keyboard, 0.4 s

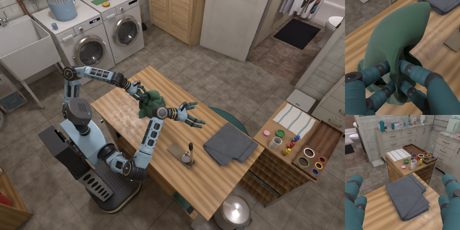R 140 904 628, 90 38 21, 23 -1 -97, 112, tips 19 -66 131, 19 66 131, -19 66 131, -19 -66 131. L -190 1074 898, 66 75 0, -1 1 -100, 1, tips 19 -2 129, 19 -19 129, -19 -14 132, -19 3 131. Base. Camera 1334, 0 82 57, 100 -1 0

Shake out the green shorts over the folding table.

L> a3 r48 w10 q1 l14 x1
